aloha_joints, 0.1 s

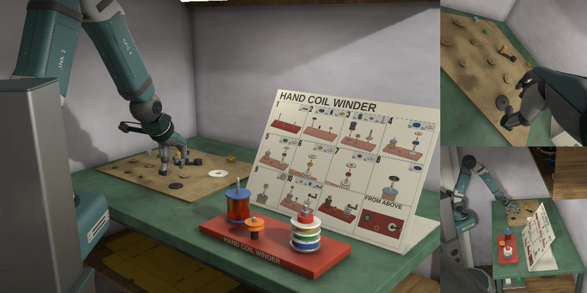R joints 25 14 138 -9 0, 458 -168 48, 0 0 -100, 91 -42 0, 29, tips 16 17 107, 16 77 107, 6 44 74. Torso joints 608. Base. Camera -767 -462 495, 95 13 -29, 13 -99 -4
[0.434, 0.247, 2.405, -0.154, 0.001, 0.30, 0.016, 0.017, 0.107, 0.016, 0.077, 0.107, 0.006, 0.044, 0.074, 0.608, 0.000, 0.000, 0.000]

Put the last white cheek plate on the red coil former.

[0.432, 0.314, 2.407, -0.224, 0.003, 0.31, 0.016, 0.016, 0.106, 0.016, 0.077, 0.107, 0.006, 0.044, 0.074, 0.608, 0.000, 0.000, 0.000]
